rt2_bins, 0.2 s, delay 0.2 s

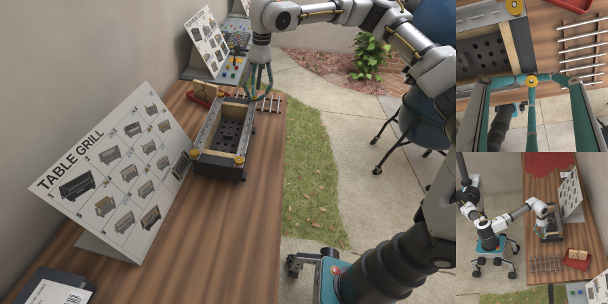R 600 -329 996, 0 0 -100, -55 -83 0, 20, tips 0 -18 198, 14 8 198, -13 7 199. Base. Camera 447 443 1462, 22 -68 -70, -94 -34 3

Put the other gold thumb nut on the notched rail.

0 128 128 128 128 128 125 243 128 106 136 152 145 142 105 147 142 128 128 128
